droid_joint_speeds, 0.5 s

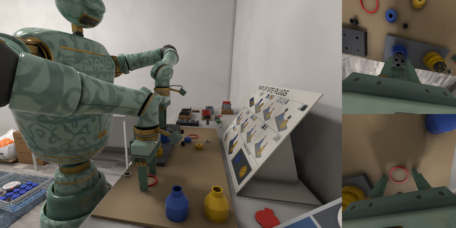R joints 92 49 -103 117 102 -90 98, 426 -205 23, 0 0 -100, 0 -100 0, 67. L joints 116 22 -113 116 119 -81 113, 404 63 105, 0 0 -100, 0 -100 0, 32. Torso joints 271. Camera 572 -614 303, -19 96 -22, 98 19 -1

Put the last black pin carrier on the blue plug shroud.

[0.00, 0.00, 0.00, 0.00, 0.00, 0.00, 0.00, 0.39, -0.06, -0.01, -0.03, -0.01, -0.09, 0.04, 0.01, 1.00, 0.000]
